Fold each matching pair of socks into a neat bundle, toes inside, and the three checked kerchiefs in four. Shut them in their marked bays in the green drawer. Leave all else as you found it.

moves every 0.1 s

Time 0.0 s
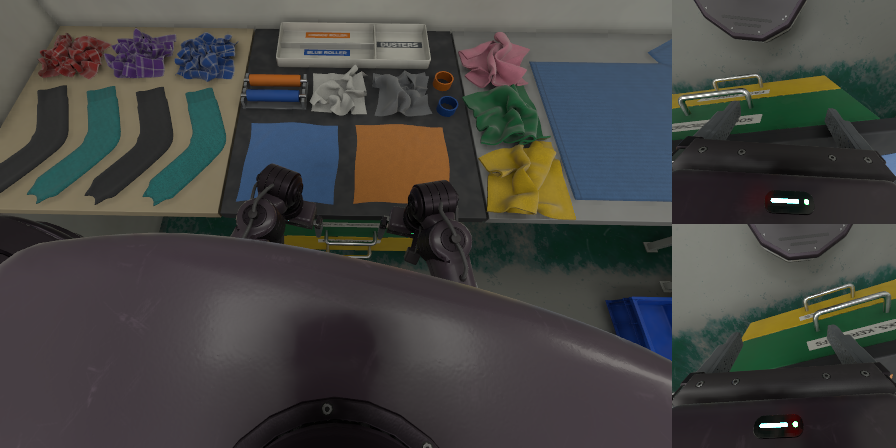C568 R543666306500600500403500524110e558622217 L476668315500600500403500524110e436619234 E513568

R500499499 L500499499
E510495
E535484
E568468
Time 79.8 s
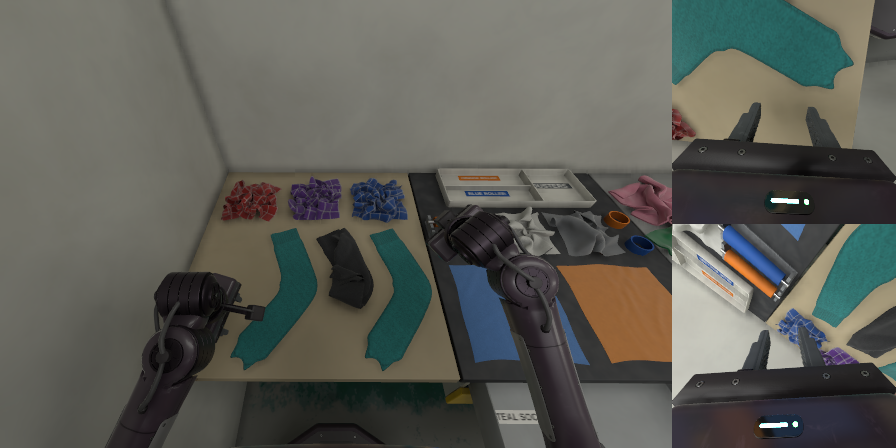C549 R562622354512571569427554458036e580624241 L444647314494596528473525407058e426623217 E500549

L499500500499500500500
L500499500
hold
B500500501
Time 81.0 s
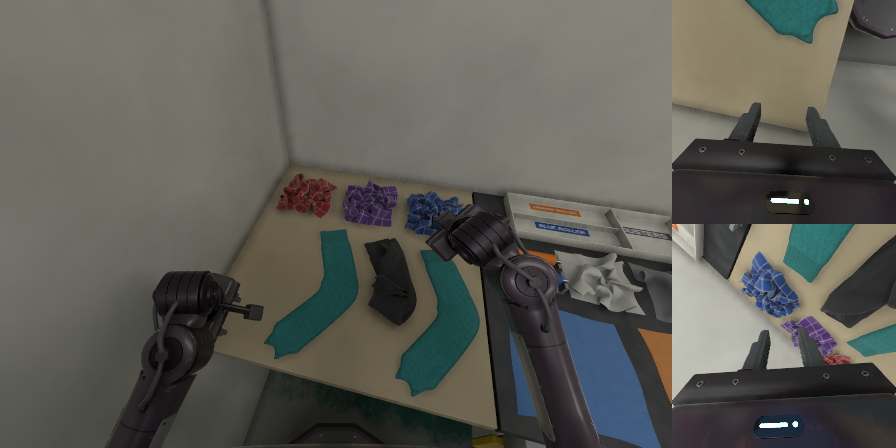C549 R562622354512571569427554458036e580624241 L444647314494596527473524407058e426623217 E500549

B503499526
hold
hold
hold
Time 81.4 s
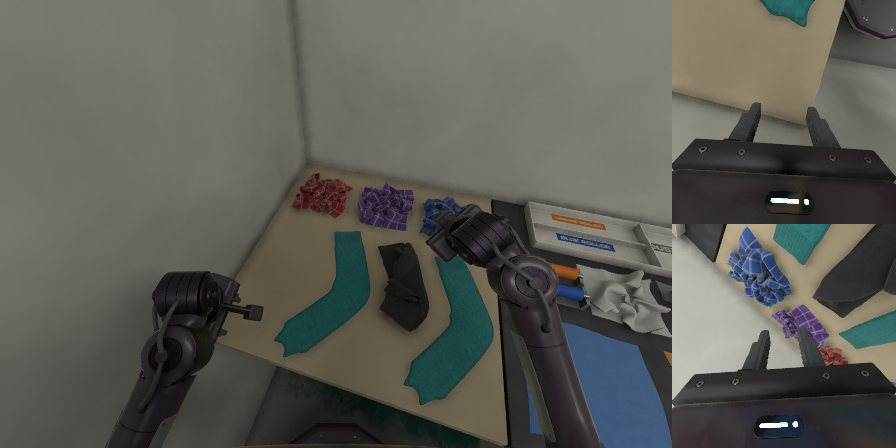C549 R562622354513571569427554458036e580624241 L444647314494596527473524407058e426623217 E500549

hold
hold
hold
hold
R496505502496495498504
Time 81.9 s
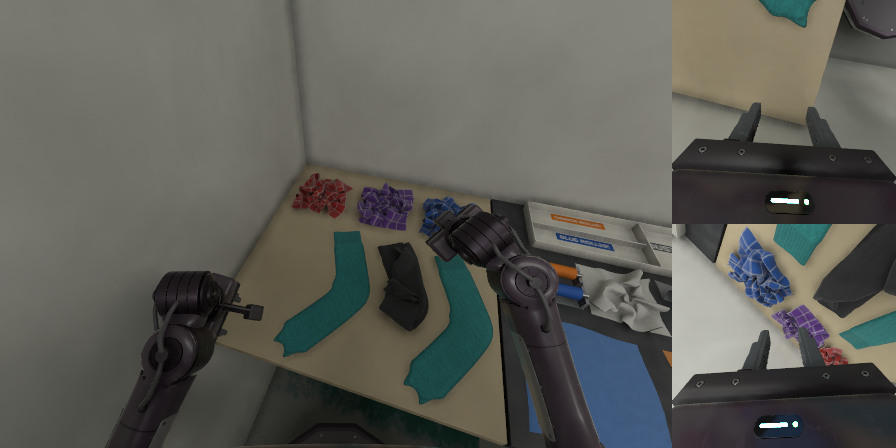C549 R562622354512571569427554458036e580624241 L444647314494596527473524407058e426623217 E500549

R493510506492490496500
R491512508490487496500
R490512507490487496500
R490512506490488495500
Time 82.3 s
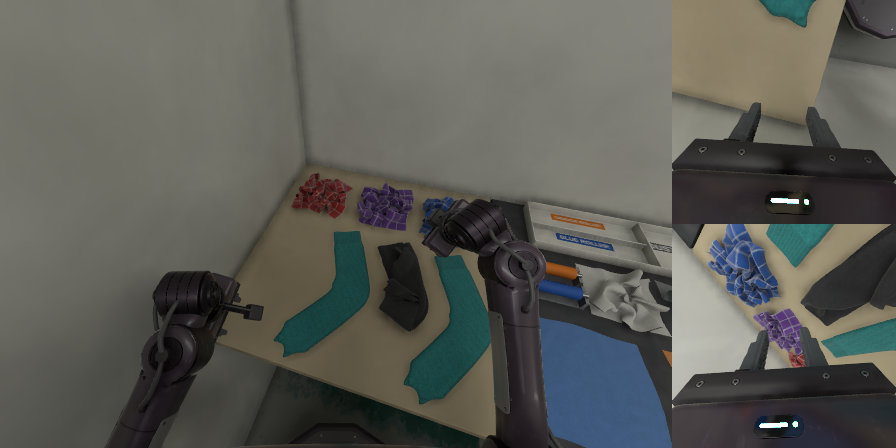C549 R559628357505579560439551439040e562627248 L444647314494596527473524407058e426623217 E500549

R492512506490488495500
R493512506490487496500
R492512506491487496500
R492512507491488495500
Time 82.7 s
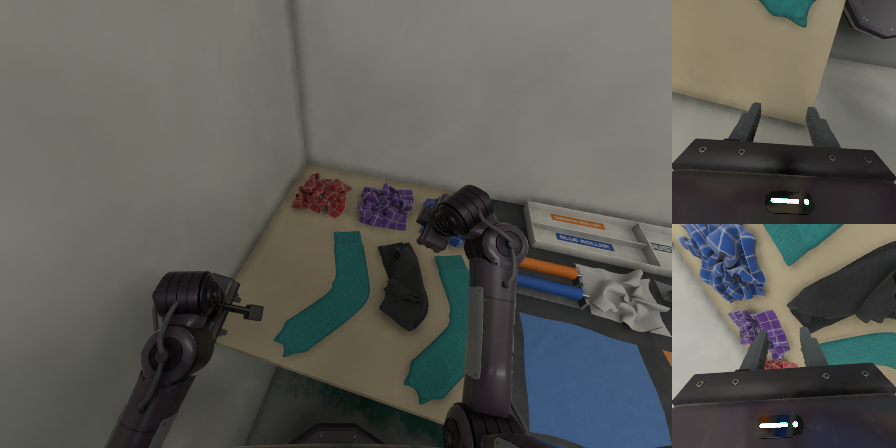C549 R555633361500587548456544421040e552624257 L444647314494596527473524407058e426623217 E500549

R492512507490488495500
R492511506490488496500
R492511505490488496500
R493511505490488496500
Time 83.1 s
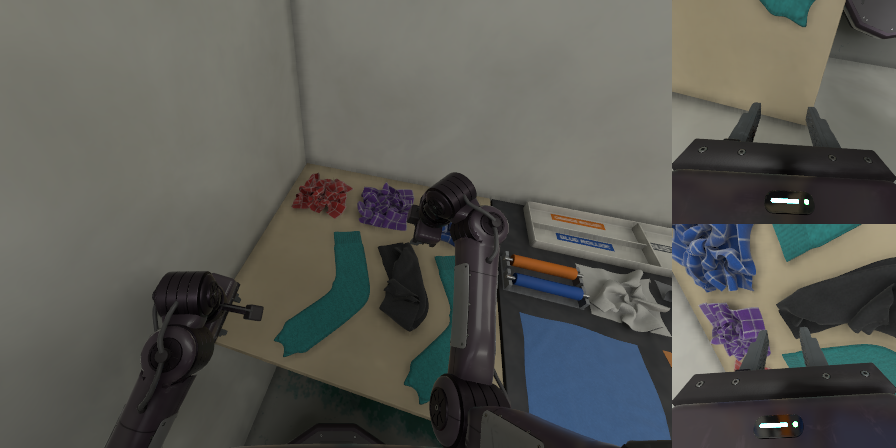C549 R552639364499594534475533409040e549621266 L444647314494596527473524407058e426623217 E500549

R493511506491488496500
R494515506490489497500
R495519506489491498500
R495520506489493498500
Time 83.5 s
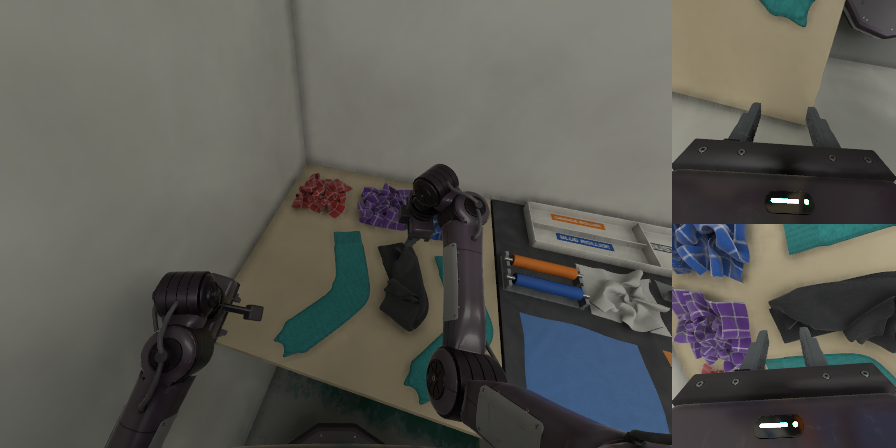C549 R549646367498598518492518402040e549616275 L444647314494596527473524407058e426623217 E500549

R495520505489493498500
R495520505489493499500
R496518505490493499500
R498510502
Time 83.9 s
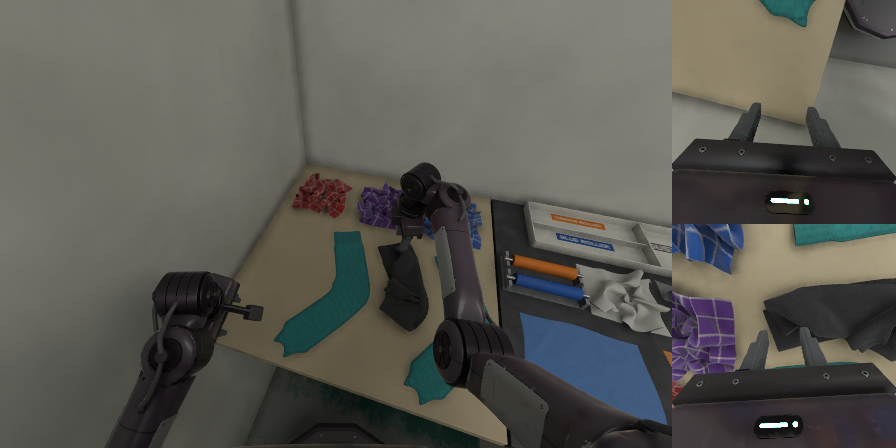C549 R546655370500600501503501400040e552610284 L444647314494596527473524407058e426623217 E500549

R500502499499499500500
R500499498
hold
R500500499
